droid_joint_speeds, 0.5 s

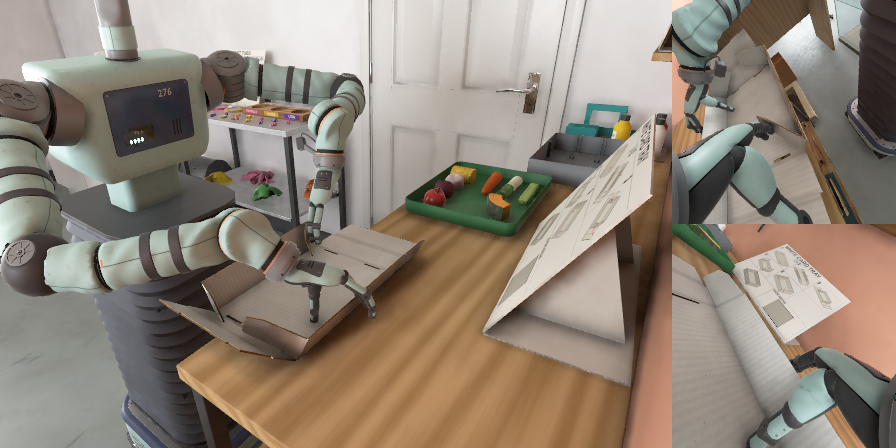R joints 53 30 -45 84 43 -56 47, 623 -55 886, 26 13 -96, 86 42 29, 81, tips 12 -10 103, 18 89 104, 4 90 105. L joints 67 57 -63 111 105 -86 20, 433 146 919, -11 33 -94, -31 89 34, 81, tips 12 31 89, 18 -109 90, 3 -110 90. Torso joints 257. Base. Camera 951 -472 1315, -55 70 -45, 80 60 -4

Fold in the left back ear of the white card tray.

[0.00, 0.00, 0.00, -0.01, 0.00, 0.01, -0.01, 0.00, 0.001, -0.002, 0.000, 0.000, 0.000, 0.000, 0.000, 0.000, 0.000, -0.09, 0.31, 0.20, -0.16, 0.22, -0.01, -0.21, 0.00, 0.000, 0.000, 0.000, 0.000, 0.000, -0.001, 0.000, 0.000, 0.000, 0.002, 0.000, 0.000, 0.000]
